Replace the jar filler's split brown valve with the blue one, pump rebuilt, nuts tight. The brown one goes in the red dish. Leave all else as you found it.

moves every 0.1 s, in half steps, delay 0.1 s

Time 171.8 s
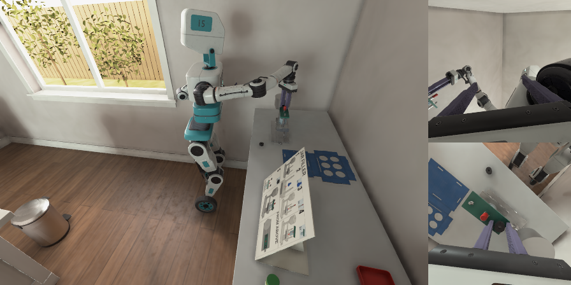C537 R611658546500600500468500595030e554602498 L523624613538423449424442530128e427657629

hold
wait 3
R500500500500546500500
R500500500500594500500
R500500500500608500500
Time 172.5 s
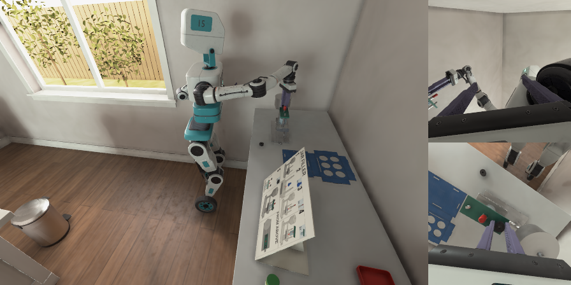C537 R611658546500600500502500600029e554602498 L523624613538423449424442530128e427657629

R501500498500608500500
R501500498500610500500
R501500498500610500500e501488503
R501500498500608500500
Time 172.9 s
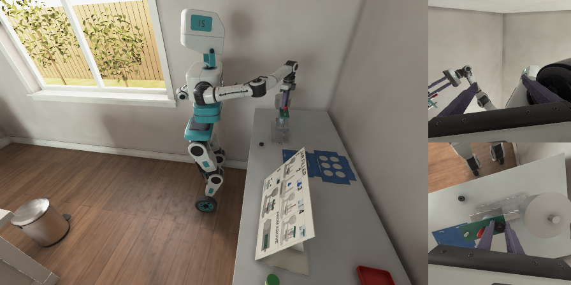C537 R611658546500600500575500566029e554601498 L523624613538423449424442530128e427657629

R501500498500608500500
R501500498500610500500
R501500498500610500500
R501500498500610500500
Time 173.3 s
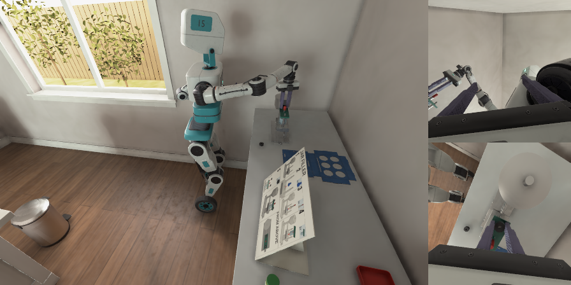C537 R611658546500600500600500499029e554600498 L523624613538423449424442530128e427657629

R501500498500610500500
R500500500500608500500
R500500500500608500500
R500500500500610500500
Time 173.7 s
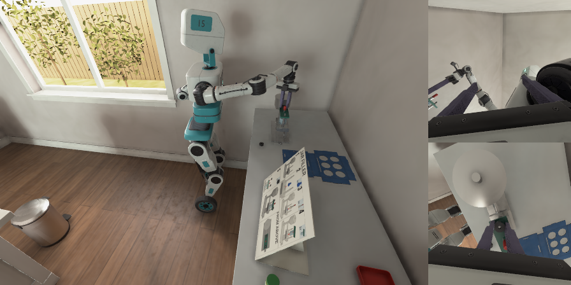C537 R611658546500600500567500426029e554599498 L523624613538423449424442530128e427657629

R498500499500610500500
R498500499500608500500
R500500500500608500500
R500500500500610500500
